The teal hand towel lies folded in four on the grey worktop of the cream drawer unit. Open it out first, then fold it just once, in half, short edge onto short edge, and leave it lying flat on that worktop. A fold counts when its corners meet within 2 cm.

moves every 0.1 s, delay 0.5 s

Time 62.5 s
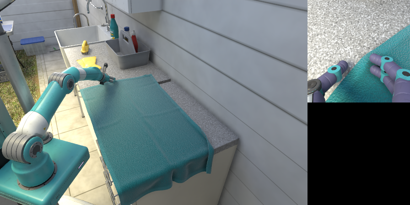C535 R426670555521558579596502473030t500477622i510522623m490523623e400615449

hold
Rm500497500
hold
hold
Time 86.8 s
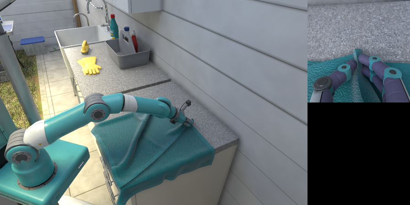C535 R543668450562567541552505415002t500490624i510506624m490508625e448615405

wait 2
R500491498499501499500
R500480496497502498500
R501468494496503497500
R501460492495504496500
R502456489495505495500
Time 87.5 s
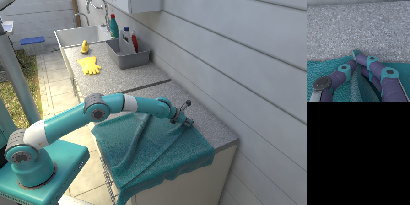C535 R543668450562567541552505415000t500491623i510503624m490506624e448615405

R503458486495505494500
R507465477495505494500
R510474469495505494500
R513487462495505495500
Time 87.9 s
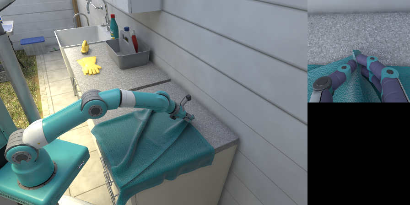C535 R543659448565566537549499413000t500491623i510503624m490506624e446611405

R515497459495504497500
R516503458496504497500
R516505458496504496500
R515508458496504496500
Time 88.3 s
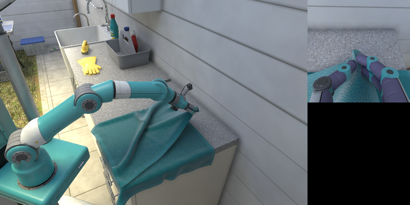C535 R546643440573563527543489410000t500491623i510503624m490506624e442604403

R515512459496504496500
R515518461496504496500
R514523464496504497500
R512527469497503497500
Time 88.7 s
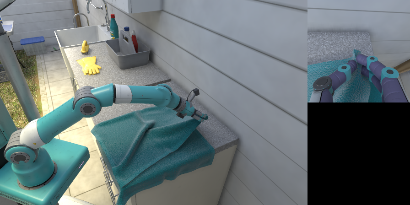C535 R552641423578560519536481409000t500491623i510503624m490506624e444603397

R511530473497503497500
R508527479498503497500
R506522485498502497500
R504520489
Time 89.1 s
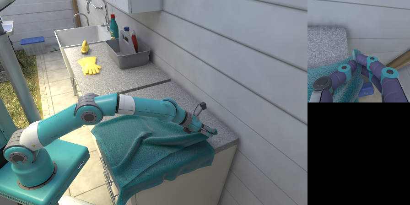C535 R558647406582556511530474408000t500491623i510503624m490506624e447606391

R504520491499500499500
R503517493499500499500
R502512495
hold
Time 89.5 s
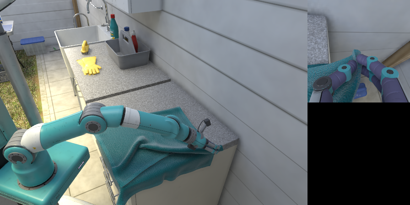C535 R563659396584553506525470408000t500491623i510503624m490506624e451613387

R500502499
R500500500
hold
hold
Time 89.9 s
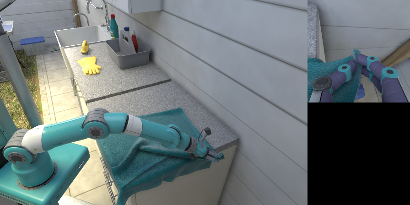C535 R564666392585552505525468409000t500491623i510503624m490506624e453618386

hold
hold
hold
R502501495499501499500
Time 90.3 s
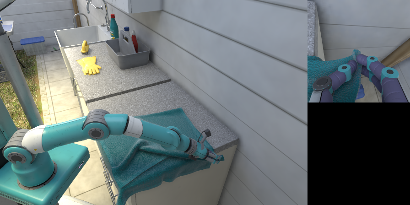C535 R564667392585552505525468409000t500491623i510503624m490506624e453619386

R503502490499501497500
R504503487499501496500
R504503487499501497500t500529480i500478486
R503502492t500519488i500488492m500485491
Rt500497497i500509498m500506498
Rt500481500i500520500m500521499
Rt500477500i500525500m500524499
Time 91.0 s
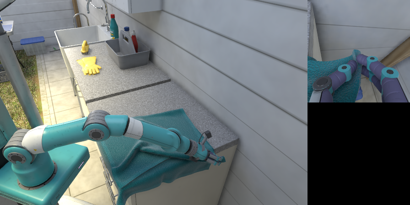C535 R565668390587550503523466409000t500491623i510503624m490506624e453619385

Ri500521500m500519500
Rt500492500i500511500m500509500
Ri500504500m500502500
R500498499
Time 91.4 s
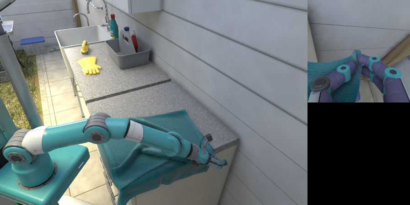C535 R566668387588548502522465409004t500490621i510507622m490509623e454621384

R499488497499500501500
R496476497499500503500t500504500i500496500m500496500
R485468507501500509500t500505500i500495500m500495500
R474465519502498516500t500505500i500495500
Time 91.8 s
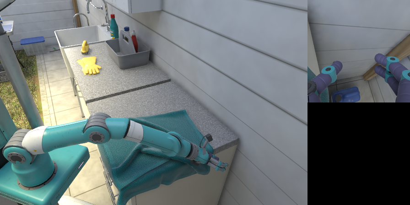C535 R566668387588548502522465409046t500469622i510529623m490529623e454621384

R467469529502497520500t500505500i500495500m500495500
R464477535502497520500i500498500m500498500
R462484539502497520500t500511497i500492498m500492498
R460489541502496519500t500503500i500498500m500498500
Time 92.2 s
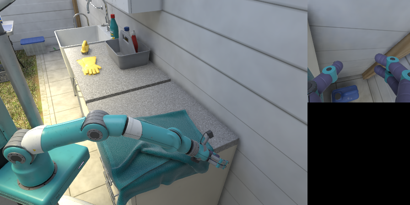C535 R565662386586551502523465409042t500471622i510528623m490528623e453618383

R460495543502496518500t500508498i500493499m500493499
R460501544501497518500t500496501i500502501m500502501
R461506545501497517500t500496501m500502501
R461508545500497516500
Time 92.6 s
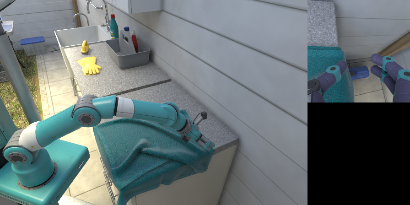C535 R551651399570571506534475409032t500477622i510523623m490523623e447605387

R461509544500497516500
R461508544499497515500
R461509544499497513500
R461509544499498512500
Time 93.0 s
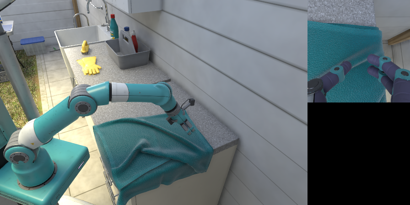C535 R534649416549586510543486411024t500481621i510519623m490519622e442599395

R461509544498498510500
R463508542498498509500
R468506535499498507500
R477505525
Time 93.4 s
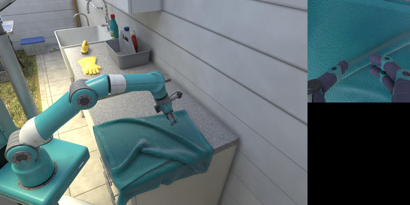C535 R517653435530595511548495413029t500478622i510522623m490521623e439599403

R488503513500499502500
hold
R500500500500500501500
hold
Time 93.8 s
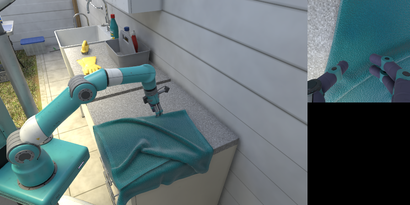C535 R501656453517598509551499414029t500478622i510522623m490521623e435600412

hold
R503505500501500499500
R507510500501500498500
R511516500501500498500
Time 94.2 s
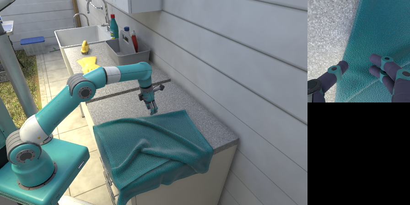C535 R496657458514599509552500415029t500478622i510522623m490521623e433600416

R513521501501500498500
R512521501502500498500
R510518500501500498500
R505513500
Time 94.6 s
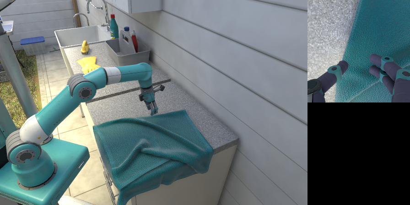C535 R497659458514598510552501415029t500478622i510522623m490521623e434600416

R502508501
R498503505
R496501510501499499500
R493501517501498499500
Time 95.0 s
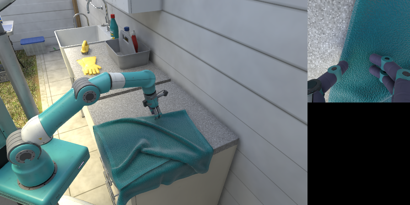C535 R502667458517598511552501415029t500478622i510522623m490521623e437605416

R491500521502497498500
R490500524502496498500t500499500
R490500524503497498500
R490501524503497498500
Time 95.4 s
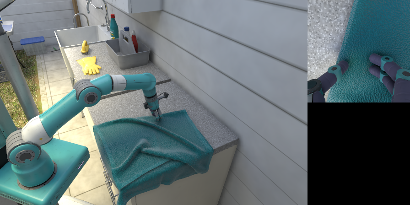C535 R502670459518598511552500415029t500478622i510522623m490522623e437607417

R490501524503497497500t500499501
R490500525503496497500t500499501m500498500
R491500524503497498500
R491501524503497498500m500496500
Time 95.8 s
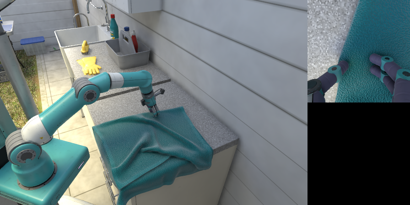C535 R498669468520597514556501417030t500478622i510522623m490523623e435607420

R490500523504497497500m500496499
R492500519504497497500m500495499
R494500514t500501499
R498501508501499499500
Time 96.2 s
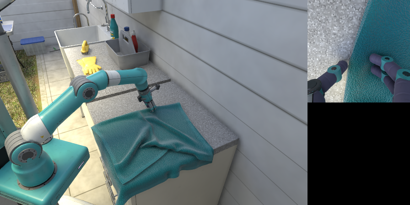C535 R494669478523595519560502420032t500477623i510522623m490524624e432607424

hold
R500500500m500497500
hold
hold
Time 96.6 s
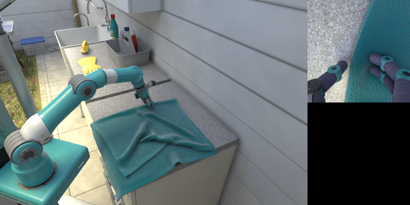C535 R490669487525594524563503422031t500477623i510522623m490522623e430607427

hold
hold
hold
Rm500499500
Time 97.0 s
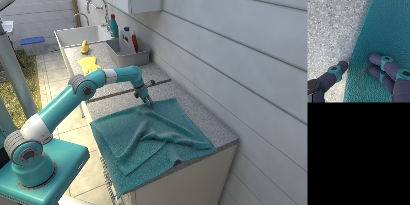C535 R490669488526593525564503423029t500478622i510522623m490521623e429607428

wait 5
R499500506502499499500m500500499
R498500513503499498500
R496500520505498497500m500499500
R495500525506498496500m500499500
R495500527507498495500
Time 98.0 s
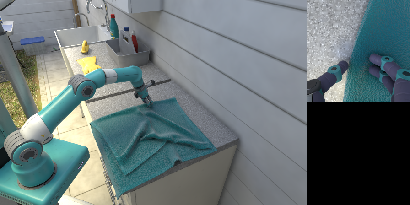C535 R490669488526593525564503423029t500478622i510522623m490521623e429607428

R495501527508497494500m500498500
R495501527508497494500
R494500527508497494500
R495500528509497495500
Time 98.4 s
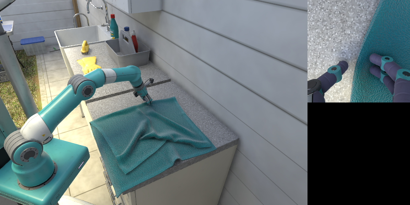C535 R489669494528591530565505424030t500478622i510522623m490522623e428608429

R495500527509497495500
R496500522507498495500m500497500
R497500516506499496500
R498500509
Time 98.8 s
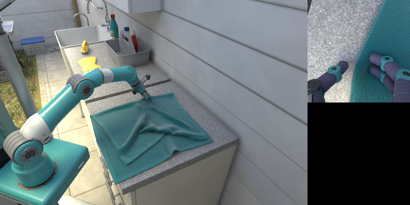C535 R487669506534585540568507427030t500478622i510522623m490523623e426609433

hold
hold
hold
R499488496497495498500t500495500i500505500m500504500
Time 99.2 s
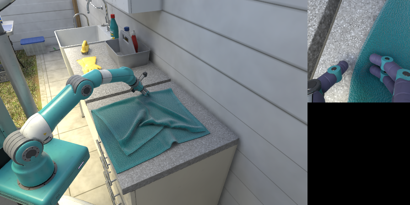C535 R485668516538577550571509431030t500478622i510522623m490522623e424612436

R496475490492489495500m500505500
R493463477485482494500m500506500
R491460465478477494500m500503500
R492471451473474498500
R493486441471473502500
